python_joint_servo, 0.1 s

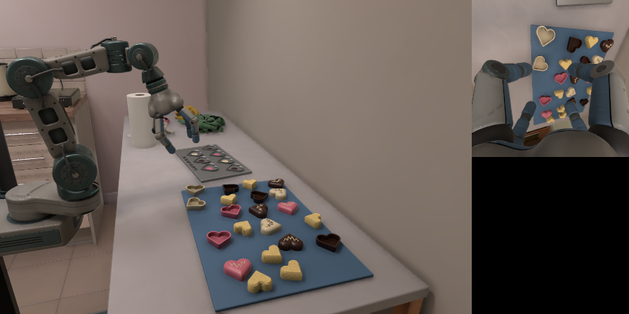R joints 27 -36 -21 108 26 72 25, 513 -99 228, 33 -8 -94, 68 -66 30, 87, tips 0 -54 157, 53 0 158, 0 53 158, -53 0 158. Torso joints 578. Base. Camera 394 -1010 517, 29 89 -35, 95 -30 1
arm.servo_j([0.478, -0.626, -0.365, 1.889, 0.454, 1.263, 0.434])
arm.gripper.move(0.087)
arm.move_thumb(0.000, -0.054, 0.157)
arm.move_index(0.053, 0.000, 0.158)
arm.move_middle(0.000, 0.053, 0.158)
arm.move_ring(-0.053, 0.000, 0.158)
torso.move(0.578)
base.move(0.000, 0.000, 0.000)

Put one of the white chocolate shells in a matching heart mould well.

arm.servo_j([0.543, -0.638, -0.347, 1.937, 0.336, 1.143, 0.841])
arm.gripper.move(0.088)
arm.move_index(0.052, 0.000, 0.157)
arm.move_middle(0.000, 0.052, 0.157)
arm.move_ring(-0.052, 0.000, 0.157)
